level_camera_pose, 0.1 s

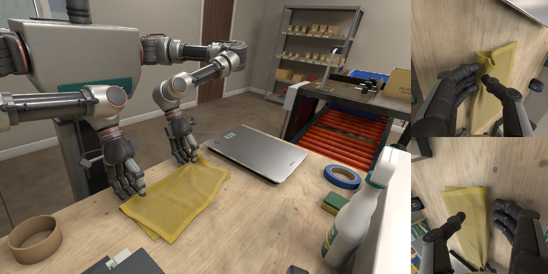R -159 407 437, 41 85 -34, -66 53 53, 53, tips 0 -36 145, 23 35 147, 0 34 147, -23 34 146. L -19 409 611, 41 85 -33, 66 -53 -53, 7, tips 0 12 145, 23 -9 146, 0 -13 148, -23 -10 146. Camera 445, 4 46 89, 100 -8 0
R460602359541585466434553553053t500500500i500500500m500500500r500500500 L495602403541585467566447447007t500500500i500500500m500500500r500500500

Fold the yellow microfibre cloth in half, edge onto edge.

R459597360541585466434553553054t500499500m500501500 L495602403541585467566447447000t500497499m500503499r500500499
